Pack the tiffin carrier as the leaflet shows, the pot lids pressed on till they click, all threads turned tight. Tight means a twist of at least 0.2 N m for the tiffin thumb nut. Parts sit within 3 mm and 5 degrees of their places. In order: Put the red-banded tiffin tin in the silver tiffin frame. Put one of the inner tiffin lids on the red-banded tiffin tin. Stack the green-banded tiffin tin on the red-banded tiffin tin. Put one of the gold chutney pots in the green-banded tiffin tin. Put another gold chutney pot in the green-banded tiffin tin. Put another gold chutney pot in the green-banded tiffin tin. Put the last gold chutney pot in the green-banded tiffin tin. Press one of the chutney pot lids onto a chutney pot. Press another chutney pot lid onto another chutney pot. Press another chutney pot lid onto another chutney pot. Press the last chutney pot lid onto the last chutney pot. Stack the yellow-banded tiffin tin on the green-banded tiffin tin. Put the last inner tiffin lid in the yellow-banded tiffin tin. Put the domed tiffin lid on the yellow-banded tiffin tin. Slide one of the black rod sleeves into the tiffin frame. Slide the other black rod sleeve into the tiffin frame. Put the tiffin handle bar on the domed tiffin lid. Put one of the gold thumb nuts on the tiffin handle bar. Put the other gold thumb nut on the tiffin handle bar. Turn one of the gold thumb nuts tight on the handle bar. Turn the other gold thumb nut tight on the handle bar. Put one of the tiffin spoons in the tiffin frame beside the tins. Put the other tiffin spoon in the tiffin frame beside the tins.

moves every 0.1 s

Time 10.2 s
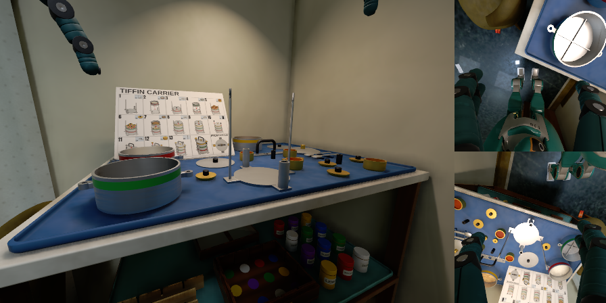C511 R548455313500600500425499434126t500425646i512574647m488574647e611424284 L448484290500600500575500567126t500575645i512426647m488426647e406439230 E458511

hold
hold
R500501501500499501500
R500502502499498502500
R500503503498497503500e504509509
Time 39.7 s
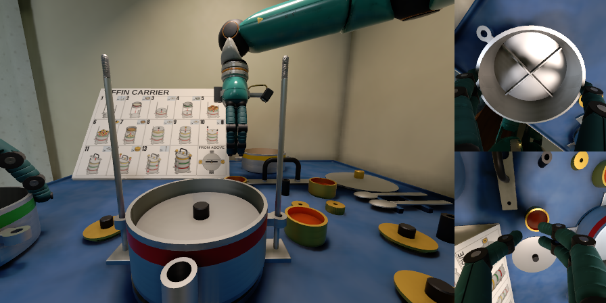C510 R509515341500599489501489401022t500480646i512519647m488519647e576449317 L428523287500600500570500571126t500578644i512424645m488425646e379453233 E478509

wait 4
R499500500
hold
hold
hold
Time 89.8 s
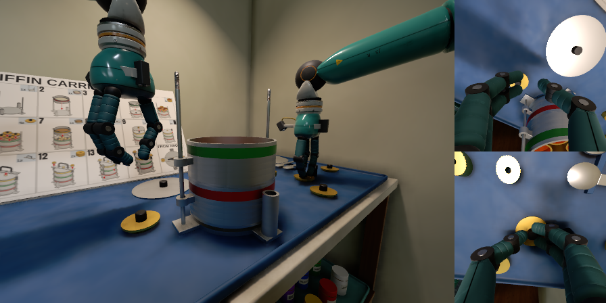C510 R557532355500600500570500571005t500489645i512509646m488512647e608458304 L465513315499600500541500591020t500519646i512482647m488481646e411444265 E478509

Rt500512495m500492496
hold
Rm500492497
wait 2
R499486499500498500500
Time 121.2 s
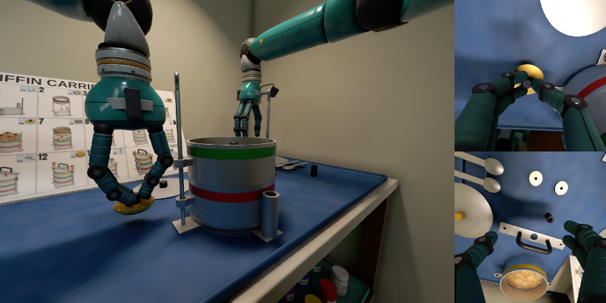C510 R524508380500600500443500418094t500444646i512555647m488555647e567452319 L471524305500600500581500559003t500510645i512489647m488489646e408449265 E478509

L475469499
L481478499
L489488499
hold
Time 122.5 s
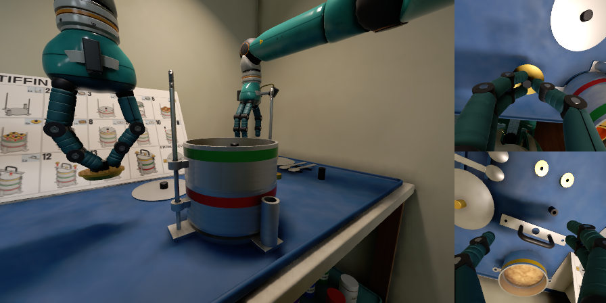C510 R524508380500600500443500418103t500440646i512559647m488559647e567452319 L461512305499600500581501558003t500510645i512489647m488489646e403445260 E478509

L500500501 B507471530
B508468532
B509466535
B510464537
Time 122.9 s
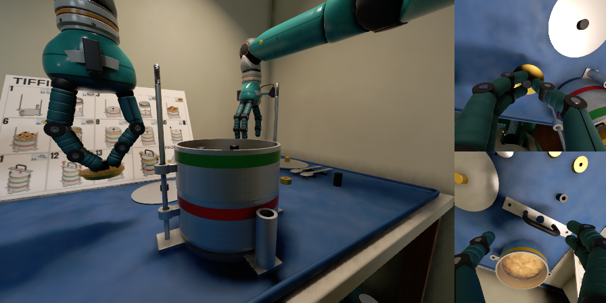C510 R524508380500600500443500418103t500440646i512559647m488559647e567452321 L461512305499600500581501558003t500510645i512489647m488489646e404445259 E478509

B510463538
B510463538
B510463538
B510463538
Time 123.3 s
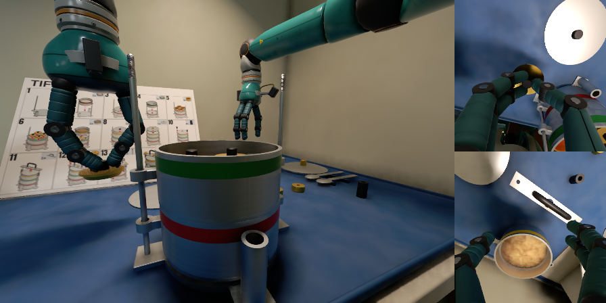C510 R524508380500600500443500418103t500440646i512559647m488559647e567452319 L461512305499600500581501558003t500510645i512489647m488489646e403445260 E478509

B509464538
B509466536
B508468533
B507471530
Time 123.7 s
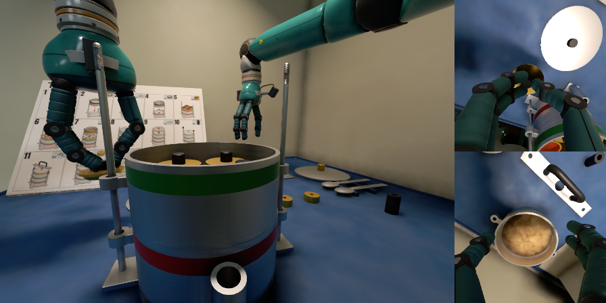C510 R524508380500600500443500418103t500440646i512559647m488559647e567452321 L461512305499600500581501558003t500510645i512489647m488489646e404445259 E478509

R499500500 B507474526
B506478523
B504482519
B503486514
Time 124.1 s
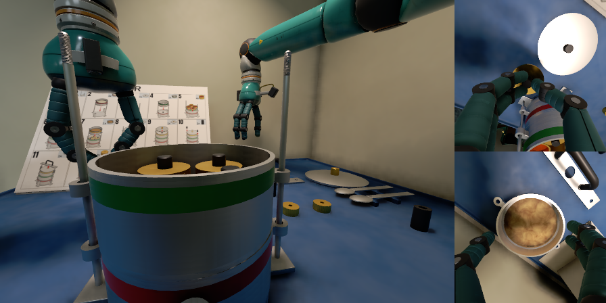C510 R524509380500600500443500418103t500440646i512559647m488559647e567452320 L461512305499600500581501558003t500510645i512489647m488489646e403445259 E478509

B502490510
hold
hold
hold
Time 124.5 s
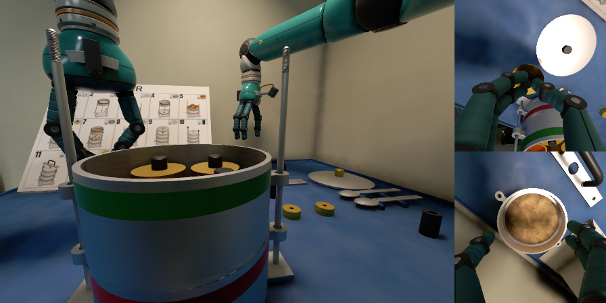C510 R524509380500600500443500418103t500440646i512559647m488559647e566452319 L461512305499600500581501558003t500510645i512489647m488489646e403445259 E478509

hold
hold
L502499500500502500500
Rt500491500i500509500m500509500 L507492497500509500500
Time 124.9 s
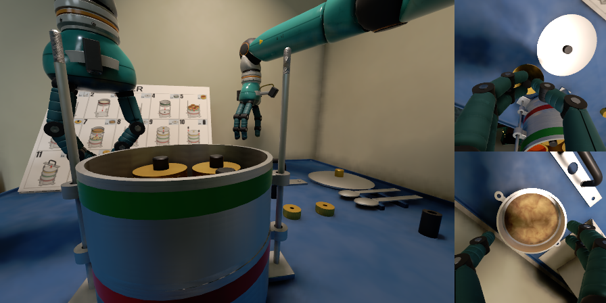C510 R524509380500600500443500418103t500440646i512559647m488559647e567452319 L461512305499600500582501557003t500510645i512489647m488489646e403445259 E478509

Rt500487500i500514500m500514500 L514484493500518500500
Rt500489500i500513499 L520477489500526500500
L524474487499530500500
Rt500497500i500502500m500502500 L527472486499533500500
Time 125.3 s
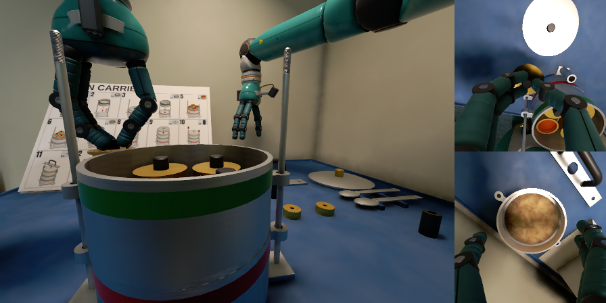C510 R524508380500600500443500418126t500427646i512573646m488573647e567452319 L469503301499600500597501526003t500510645i512489647m488489646e407442261 E478509

L529473484500535500500
L532476479500536500500e518487505
L533480473499536500500
L531487469499536499500
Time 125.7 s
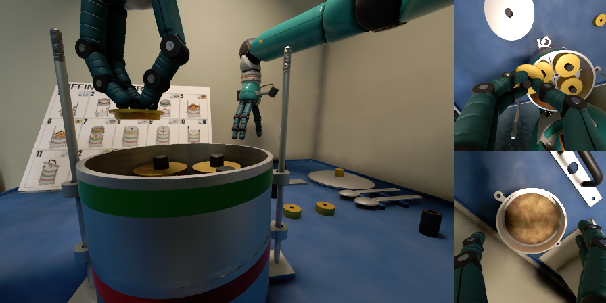C510 R524508380500600500443500418126t500425646i512574647m488574647e567452319 L481494293499600500598501480003t500510645i512489647m488489646e414437263 E478509

L525495467500535499500
L515505468500531500500
L505513473499526500500
L500520480499520499500
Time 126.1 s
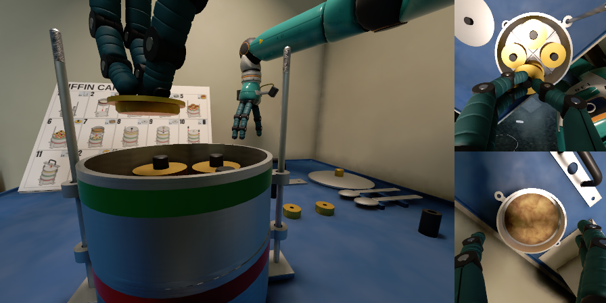C510 R524508380500600500443500418126t500425646i512574647m488574647e567452319 L489494278499600500574501432003t500510645i512489647m488489646e416438265 E478509

L498522488499512499500e496510502
L498515494499506500500e498505501
hold
hold
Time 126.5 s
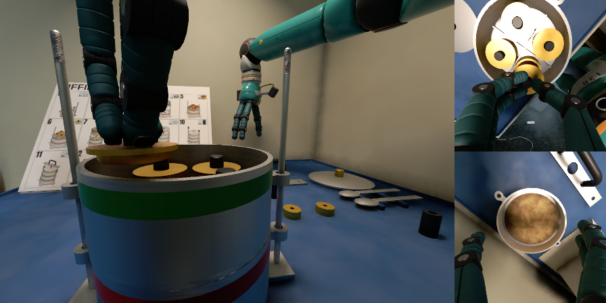C510 R524508380500600500443500418126t500425646i512574647m488574647e567452319 L489500275499600499565500424003t500510645i512489647m488489646e415441266 E478509

hold
L501504501502500500500
L501509501503500500500
L501513500
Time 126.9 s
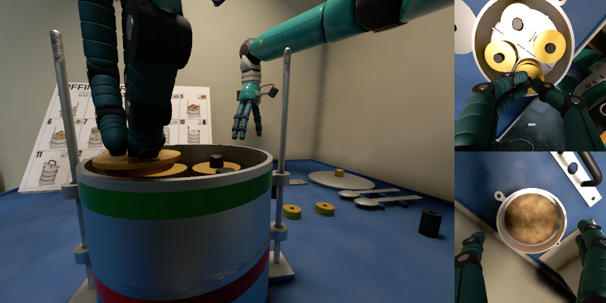C510 R524509380500600500443500418126t500425646i512574647m488574647e567452319 L489503275500600502565502424003t500510645i512489647m488489646e415442266 E478509

L500513499
L499511499
L499509500
L500508500
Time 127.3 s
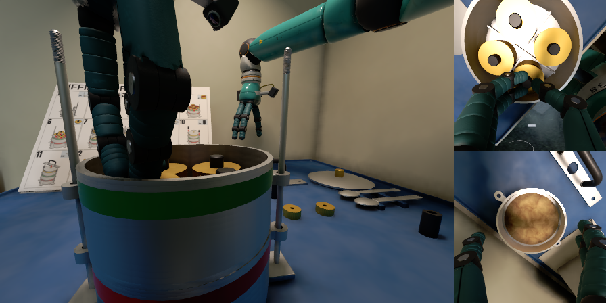C510 R524508380500600500443500418126t500425646i512574647m488574647e567452319 L489507275500600502565502424003t500510645i512489647m488489646e415445267 E478509

L500508500
L500509500
L500511500t500487494i500511496m500509496
L500511500t500486493i500512495m500510496
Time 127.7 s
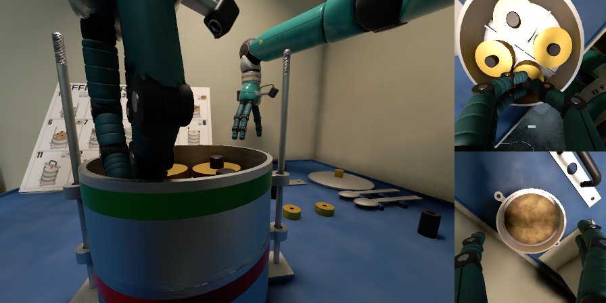C510 R524509380500600500443500418126t500425646i512574647m488574647e567452319 L489509275500600502565502424003t500509645i512489646m488489646e415446268 E478509

L500510501t500485493i500513495m500512496
L499506501
L499501500m500512496
hold
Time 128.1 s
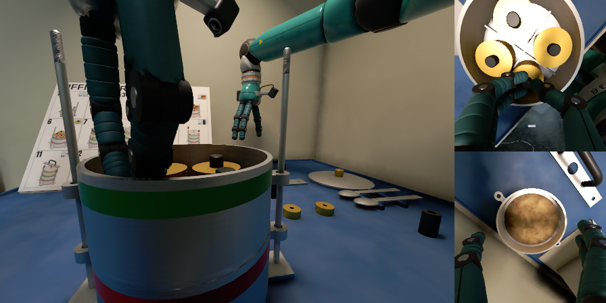C510 R524509380500600500443500418126t500425646i512574647m488574647e567452319 L489508275500600502565502424002t500509645i512489646m488489646e415446267 E478509

L500501500
hold
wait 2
Rt500495497i500505498m500504498
Rt500486491i500514492m500514492
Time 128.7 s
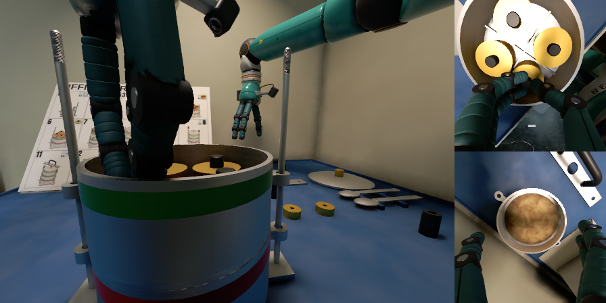C510 R524508380500600500443500418126t500423645i512576646m488576646e567452319 L489508275500600502565502424002t500509645i512489646m488489646e415446268 E478509

Rt500478484i500523486m500523486
Rt500478483i500524484m500524484
Rt500485487
Rt500492493i500509493
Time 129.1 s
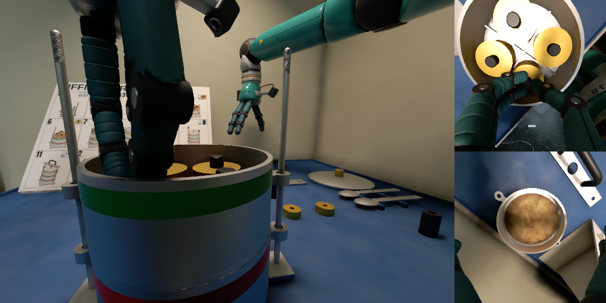C510 R524508380500600500443500418126t500400627i512600630m488600631e567452319 L489508275500600502565502424002t500509645i512489646m488489646e415446268 E478509

hold
hold
R496514501500499500500t500504504i500496503m500496503 Lm500511495
R493528502t500512510i500487508m500487508 L500500500t500491495i500508496m500507496
R494533502500499500500t500512510 Lt500501499i500501499m500500499
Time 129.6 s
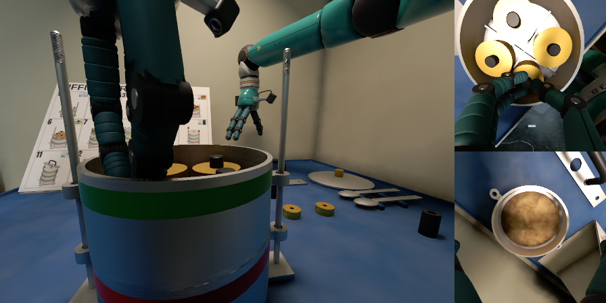C510 R522514380500600500444500417126t500402630i512598632m488598632e566455320 L489508275500600502565502424003t500509645i512489646m488489646e415446268 E478509

R497529502500499500500t500512510i500489507m500489507 Lt500508500i500495500m500495500
R499522500t500505504i500492505m500492505 L500498500t500509501i500494501m500494501
R500515500t500508505i500493505m500491506 L500495500t500508501i500494500m500494501
R500506500t500514508i500487508m500487508 L500485500t500504500i500497500m500497500
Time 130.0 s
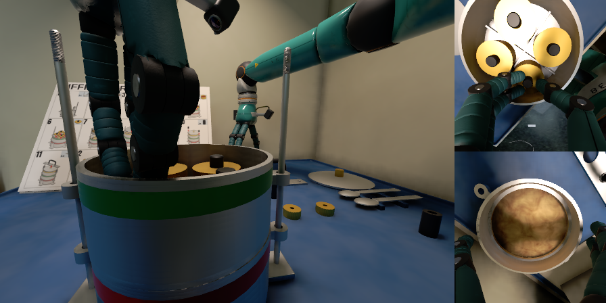C510 R522523381500600500445500417126t500412638i512587639m488586639e565460321 L489508275499600502565502424014t500516645i512485647m488485646e415445267 E478509

Ri500487507m500488507 L500477502500499500500t500501500i500499500m500499500
Rt500510505i500487506m500488505 L501474509500497500500t500499500
R500501499t500499499i500499500m500499500 L500476517500494500500t500503500i500497500m500497500
Rt500511504i500493503m500491503 L493481525500491500500t500503500e499490495
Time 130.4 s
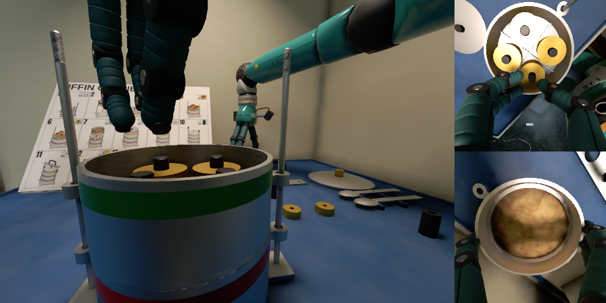C510 R522524381500600500445500417126t500420643i512576645m488576645e565460321 L489499278500600502568502426018t500518645i512483647m488483646e416441266 E478509

Rt500524507i500485505m500484505 L484489530499488500500
Rt500531508i500479506m500478506 L471499530500486500500
Rm500478506 L460507527500485500500
Rt500532508i500476507m500474507 L454513522500486500500
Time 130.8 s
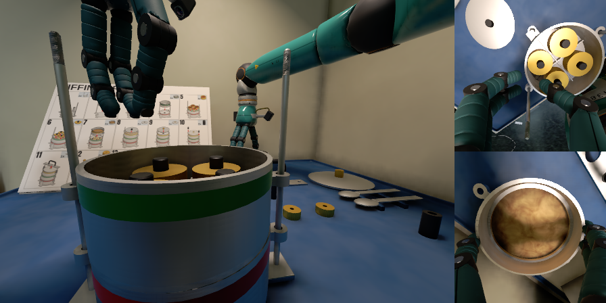C510 R522525381500600500445500417126t500422643i512576645m488575645e565460321 L478496291500600501582501442024t500521645i512480647m488480646e409442262 E478509

Rt500531508m500475507 L451517519500486500500
Ri500477507m500476507 L451520516500485500500
Rt500531508i500478506 L451522514500484500500
L452524512500484500500e476512481
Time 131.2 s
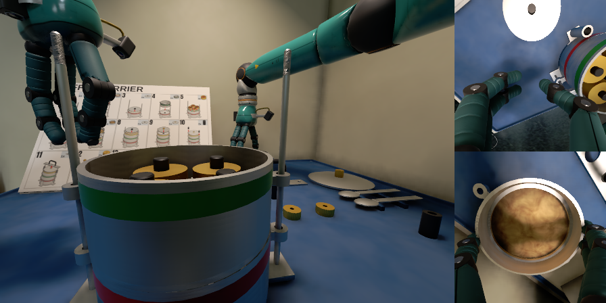C510 R522524381500600500445500416126t500422643i512575646m488575646e565460321 L457504298500600500592500462024t500521645i512480647m488480646e396448255 E478509

Rt500533508 L452525511500484500500e478509480
L453524511500484500500e480511481
L454522511500485501500
L461519510500488501500
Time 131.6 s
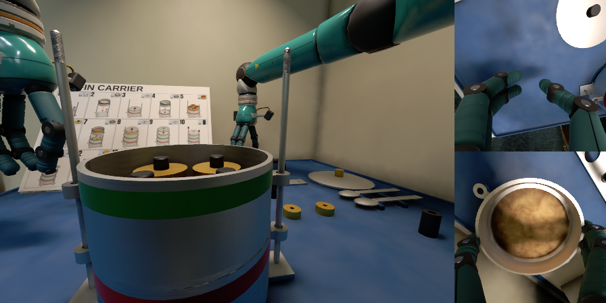C510 R522524381500600500445500417126t500422643i512575646m488575646e565460321 L439513303500600500598500482024t500521645i512480647m488480646e388453247 E478509

L470516507500490500500
L484508504500494500500
L494502502
hold
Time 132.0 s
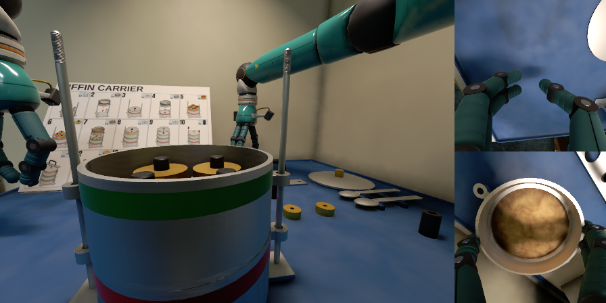C510 R522524381500600500445500417126t500422643i512575645m488575646e565460321 L428519305500600499600500494024t500521645i512480647m488480646e385456245 E478509

hold
R500489500
R500476498 L501500500
R502464490500501501500
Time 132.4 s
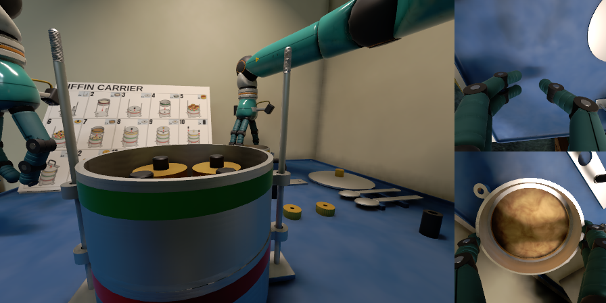C510 R522518380500600500445500417126t500422644i512575645m488575646e566458320 L428519305500600499600500494024t500521645i512480647m488480646e385455245 E478509

R503461478500502500500
R501464467500502500500
R496470459500502500500
R489477456500502500500
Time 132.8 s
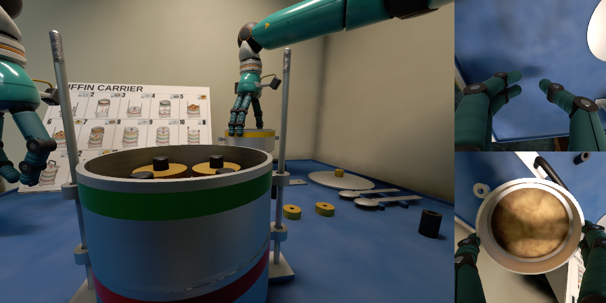C510 R521506368500600500443500418126t500422644i512575645m488575646e576449317 L428519305500600499600500493024t500521645i512480647m488480646e385456245 E478509

R481481456499502500500
R473485458499502500500
R467487461499502500500e487487498
R462490464499502500500e480487499
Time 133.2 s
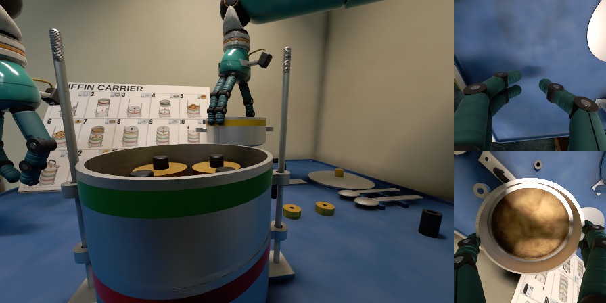C510 R508498348500600500440500420126t500422644i512575645m488575646e576443315 L428518305500600499600500494024t500521645i512480647m488480646e385455245 E478509

R460491467499502500500
R458492469500502500500
R459497471499502500500
R465496477
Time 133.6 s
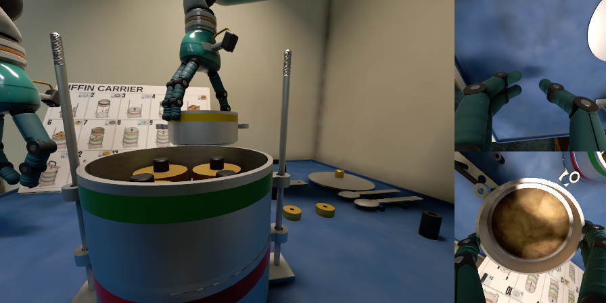C510 R490497335500600499437499422126t500422644i512575645m488575646e563440315 L428519305500600499600500494024t500521645i512480647m488480646e386456245 E478509

R473497483500501500500
R486498490
hold
R500499500500500501500
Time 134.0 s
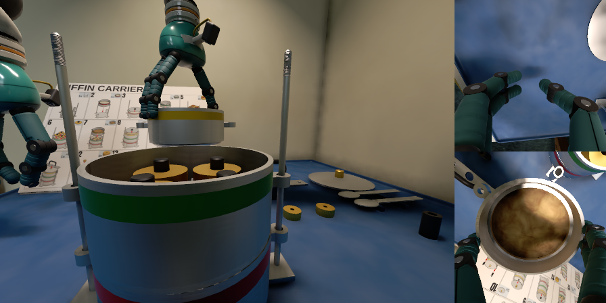C510 R485496332500600499437500423126t500422644i512575645m488575646e557439315 L428519305500600499600500493024t500521645i512480647m488480646e385456245 E478509

hold
R500499500 B500501499
Rt500534508i500479506 B499502492
B498504478
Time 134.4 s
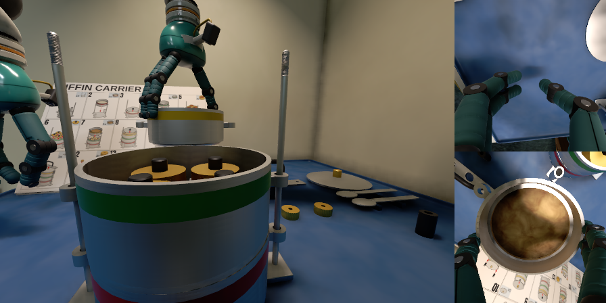C510 R485496332500600499437499423126t500422644i512575645m488575646e557439316 L428519305500600499600500494024t500521645i512480647m488480646e385456244 E478509

B497507463
B496510449
B495512439
B495514432
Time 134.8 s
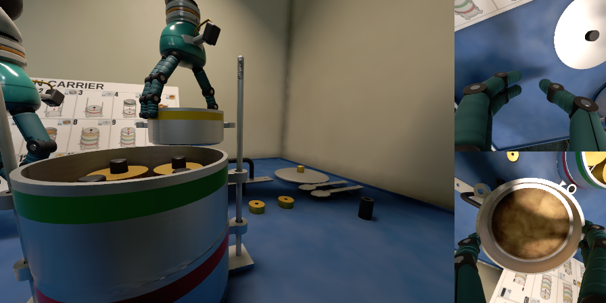C510 R485496332500600499437499423126t500422644i512576645m488575645e557439315 L428519305500600499600500493024t500521645i512480647m488480646e385456245 E478509

B495515429
B495514429
B495513434
B496511442
